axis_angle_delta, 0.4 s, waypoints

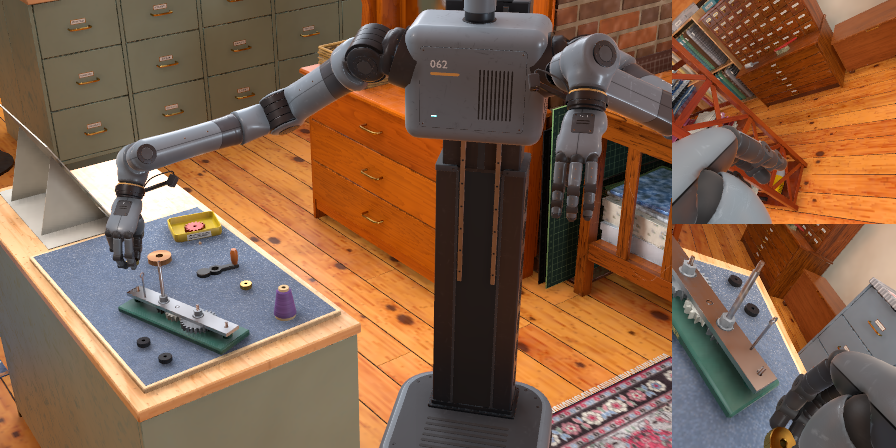R 339 -714 84, 0 0 -100, 100 4 0, 18, tips 17 30 123, 25 66 124, 6 65 125, -13 42 57. L 560 216 437, 0 1 -100, -100 1 0, 96, tips 17 13 122, 29 -106 123, 6 -107 125, -18 -107 121. Base. Camera 1977 253 1094, -85 -26 -45, -27 96 -3

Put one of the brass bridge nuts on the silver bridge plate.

right position: 5.9 3.9 5.5; rotation: 0.96 -0.08 0.26 0.2; gripper: 0.4; thumb: 0.1 1.5 -0.4; index: -0.1 -0.7 -0.2; middle: 0.0 -0.8 -0.3; ring: 0.0 0.0 0.0
left position: 0.1 0.0 0.0
base: 0.0 0.0 0.0
